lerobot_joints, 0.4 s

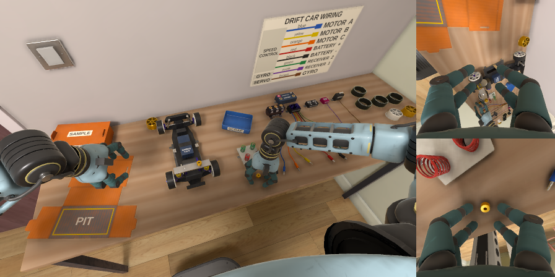R joints 53 67 -86 106 -104 68 -19, 360 -285 18, -14 9 -99, -51 -86 0, 40, tips 19 -29 131, 19 28 130, -19 23 131, -19 -23 131. L joints 43 56 -51 131 -124 80 47, 436 133 202, 37 -27 -89, 87 -23 43, 36, tips 19 26 131, 19 -26 131, -19 -26 131, -19 26 131. Torso joints 764. Base. Head -17 53. Camera 123 -22 657, 58 -18 -80, -29 -96 0
{"right_j1.pos": 52.9, "right_j2.pos": 66.7, "right_j3.pos": -86.5, "right_j4.pos": 106.3, "right_j5.pos": -103.9, "right_j6.pos": 68.0, "right_j7.pos": -19.1, "right_grip.pos": 36, "right_thumb_x.pos": 18.6, "right_thumb_y.pos": -28.5, "right_thumb_z.pos": 130.8, "right_index_x.pos": 18.6, "right_index_y.pos": 27.6, "right_index_z.pos": 130.5, "right_middle_x.pos": -18.6, "right_middle_y.pos": 22.9, "right_middle_z.pos": 131.1, "right_ring_x.pos": -18.6, "right_ring_y.pos": -22.7, "right_ring_z.pos": 131.1, "left_j1.pos": 42.6, "left_j2.pos": 55.5, "left_j3.pos": -51.4, "left_j4.pos": 131.4, "left_j5.pos": -123.8, "left_j6.pos": 79.8, "left_j7.pos": 47.4, "left_grip.pos": 32, "left_thumb_x.pos": 18.6, "left_thumb_y.pos": 26.1, "left_thumb_z.pos": 131.1, "left_index_x.pos": 18.6, "left_index_y.pos": -26.2, "left_index_z.pos": 131.0, "left_middle_x.pos": -18.6, "left_middle_y.pos": -25.9, "left_middle_z.pos": 131.3, "left_ring_x.pos": -18.6, "left_ring_y.pos": 25.9, "left_ring_z.pos": 131.0, "t1.pos": 764.3, "forward.pos": 0.0, "left.pos": 0.0, "turn_left.pos": 0.0, "pan.pos": -17.1, "tilt.pos": 52.7}

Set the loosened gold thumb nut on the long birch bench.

{"right_j1.pos": 54.3, "right_j2.pos": 69.5, "right_j3.pos": -84.7, "right_j4.pos": 110.2, "right_j5.pos": -102.1, "right_j6.pos": 70.1, "right_j7.pos": -13.7, "right_grip.pos": 7, "right_thumb_x.pos": 18.6, "right_thumb_y.pos": -16.1, "right_thumb_z.pos": 128.0, "right_index_x.pos": 18.6, "right_index_y.pos": 7.7, "right_index_z.pos": 126.3, "right_middle_x.pos": -18.6, "right_middle_y.pos": 3.0, "right_middle_z.pos": 125.2, "right_ring_x.pos": -18.6, "right_ring_y.pos": -2.7, "right_ring_z.pos": 125.2, "left_j1.pos": 42.6, "left_j2.pos": 55.6, "left_j3.pos": -51.3, "left_j4.pos": 131.5, "left_j5.pos": -123.8, "left_j6.pos": 79.8, "left_j7.pos": 47.5, "left_grip.pos": 32, "left_thumb_x.pos": 18.6, "left_thumb_y.pos": 26.3, "left_thumb_z.pos": 131.1, "left_index_x.pos": 18.6, "left_index_y.pos": -26.5, "left_index_z.pos": 131.4, "left_middle_x.pos": -18.6, "left_middle_y.pos": -26.3, "left_middle_z.pos": 131.4, "left_ring_x.pos": -18.6, "left_ring_y.pos": 26.2, "left_ring_z.pos": 131.4, "t1.pos": 764.3, "forward.pos": 0.0, "left.pos": 0.0, "turn_left.pos": 0.0, "pan.pos": -17.1, "tilt.pos": 52.7}
